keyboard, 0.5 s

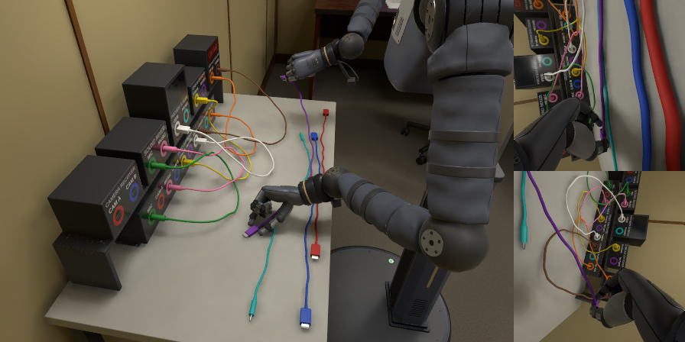R 106 508 1147, -47 59 65, -81 0 -59, 4, tips 15 33 125, 16 60 126, 7 45 63, -10 43 56, -22 42 51. L 0 662 632, -62 59 -52, 66 3 -75, 12, tips 13 -27 125, 15 -66 126, 6 -43 74, -10 -40 66, -21 -39 60. Base. Camera 673, 0 61 79, 100 0 0

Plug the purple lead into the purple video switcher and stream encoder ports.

R> x4 L> d1 e1 x12 thumb 0 -5 0 index 1 8 0
